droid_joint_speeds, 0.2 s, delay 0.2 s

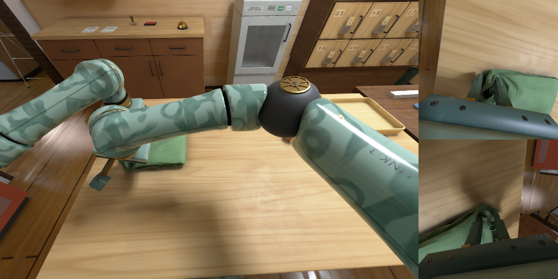R joints 106 -17 -99 81 90 -73 126, 458 241 34, 29 37 -88, -5 93 37, 26. L joints 80 45 -60 101 105 -119 -88, 587 249 35, 21 1 -98, 6 -100 0, 26. Torso joints 190. Base. Head 0 50. Camera 213 0 417, 64 0 -77, 0 -100 0

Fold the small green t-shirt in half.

[0.02, 0.05, 0.09, 0.08, -0.08, 0.08, 0.04, 0.76, 0.11, 0.06, 0.00, 0.02, 0.16, -0.09, 0.03, 0.76, 0.000, 0.000, 0.000, 0.00, 0.00, 0.00]
